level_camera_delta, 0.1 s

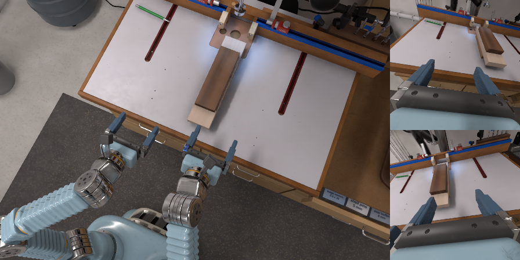R 37 848 196, 36 42 83, 92 0 -40, 94. L -179 888 246, 37 41 83, 91 0 -41, 94. Camera 1952, -2 97 25, 100 2 0

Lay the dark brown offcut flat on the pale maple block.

R502499494500500500500 L500500500500500500500
